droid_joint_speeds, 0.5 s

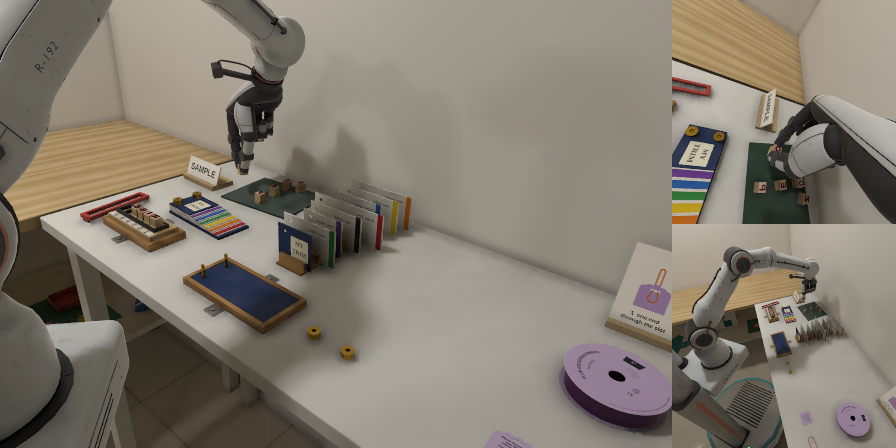R joints 30 42 73 19 59 -84, 718 -262 81, -10 2 -100, 94 34 -8, 0, tips 31 49 176, 30 82 180, 8 57 91, -14 53 84, -30 53 77. Torso joints 523. Base. Camera -332 -272 444, 88 -17 -44, -17 -98 4

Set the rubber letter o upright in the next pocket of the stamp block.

[-0.23, -0.47, 0.60, -0.46, -0.53, 1.24, 1.00, 0.000, 0.000, 0.000, 0.000, 0.000, 0.000, 0.000, 0.000, 0.000, 0.000, 0.000, 0.000, 0.000, 0.000, 0.000, 0.000, 0.000, 0.000, 0.000]
